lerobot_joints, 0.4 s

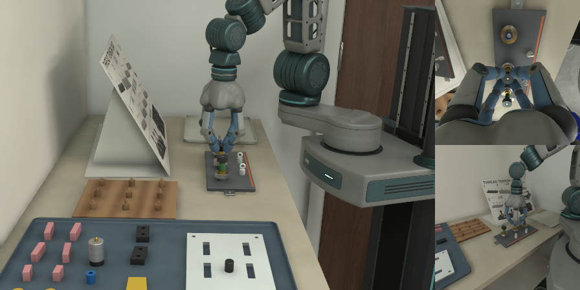R joints 61 -82 -1 130 0 51 -97, 400 -44 72, 0 0 -100, -48 88 0, 19, tips 0 -18 157, 19 0 157, 0 19 157, -19 0 157. Torso joints 549. Base. Camera 873 1170 504, -34 -89 -32, -94 34 4
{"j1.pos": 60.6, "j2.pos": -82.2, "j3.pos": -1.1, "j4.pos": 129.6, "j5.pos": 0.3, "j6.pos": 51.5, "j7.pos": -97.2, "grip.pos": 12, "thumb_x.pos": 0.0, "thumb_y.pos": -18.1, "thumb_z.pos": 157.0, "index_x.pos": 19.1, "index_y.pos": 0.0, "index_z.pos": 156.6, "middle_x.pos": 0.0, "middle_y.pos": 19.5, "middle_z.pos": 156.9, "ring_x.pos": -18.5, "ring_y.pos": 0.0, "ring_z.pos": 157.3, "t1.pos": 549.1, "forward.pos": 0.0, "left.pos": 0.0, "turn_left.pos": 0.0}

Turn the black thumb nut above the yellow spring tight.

{"j1.pos": 57.7, "j2.pos": -79.0, "j3.pos": -2.9, "j4.pos": 131.5, "j5.pos": 0.4, "j6.pos": 51.4, "j7.pos": -46.4, "grip.pos": 2, "thumb_x.pos": 0.0, "thumb_y.pos": 5.0, "thumb_z.pos": 142.8, "index_x.pos": -13.8, "index_y.pos": 0.0, "index_z.pos": 134.6, "middle_x.pos": 0.0, "middle_y.pos": -14.5, "middle_z.pos": 133.6, "ring_x.pos": 16.4, "ring_y.pos": 0.0, "ring_z.pos": 133.1, "t1.pos": 549.2, "forward.pos": 0.1, "left.pos": 0.0, "turn_left.pos": 0.0}
